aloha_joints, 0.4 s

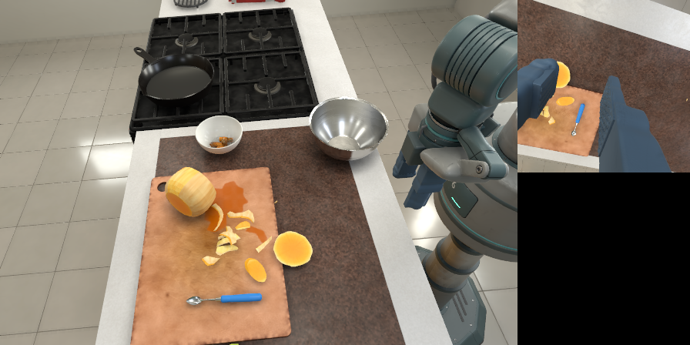R joints -29 10 107 0 61 29, 440 225 1304, 1 1 -100, 0 100 1, 44. Torso joints 375. Camera 693 546 1792, -1 -63 -77, -100 8 -4
[-0.498, 0.182, 1.876, 0.008, 1.065, 0.498, 0.49, 0.375]

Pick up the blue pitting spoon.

[-0.394, 0.403, 1.784, 0.069, 0.848, 0.369, 0.49, 0.375]
